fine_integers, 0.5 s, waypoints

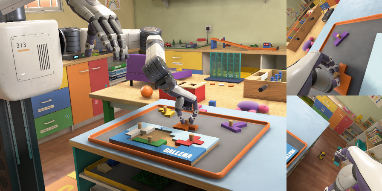R 609 -123 338, 0 0 -100, 100 0 0, 96, tips 15 -12 123, 21 106 124, 4 106 125, -13 107 122, -28 104 102. L 590 285 37, -1 0 -100, -62 -78 0, 14, tips 15 -32 124, 24 -62 125, 6 -62 125, -10 -40 66, -22 -39 59. Camera 1130 -653 431, -59 76 -26, 80 60 -6
60907,-12331,33835,-22214,-22214,3,9600,1494,-1203,12307,2111,10564,12424,395,10632,12533,-1255,10667,12163,-2809,10437,10222,59024,28490,3719,29649,-10311,-74,1439,1493,-3241,12412,2374,-6162,12526,609,-6197,12492,-1031,-4007,6578,-2155,-3936,5941

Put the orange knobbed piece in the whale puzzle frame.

60898,-12345,33838,-22215,-22219,-1,9600,1492,-1200,12307,2112,10562,12425,393,10631,12533,-1256,10666,12164,-2810,10436,10223,59021,28494,3423,29653,-10302,-59,567,1493,-3641,12412,2372,-5536,12524,555,-5729,12511,-1058,-4013,6602,-2132,-3862,5957
